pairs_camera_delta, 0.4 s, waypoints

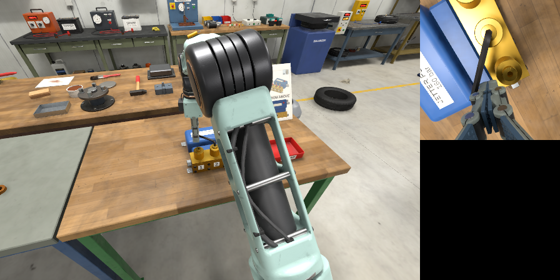R -55 -10 734, 1 77 64, 4 64 -77, 0. Base. Camera 1486, 0 -76 -65

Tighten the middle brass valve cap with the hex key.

position x=+16 y=-26 z=+31 rotation rx=+0.4 ry=-0.2 rz=+0.3 | base forward=+0 left=+0 turn_left=+0.0
